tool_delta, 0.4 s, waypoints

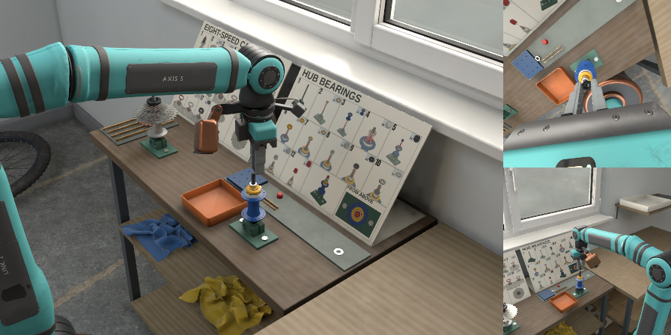R 12 683 1072, 1 100 0, 30 0 -95, 16. Camera 873, 0 54 84, 100 0 0

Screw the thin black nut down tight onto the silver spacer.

R491493499501500498484
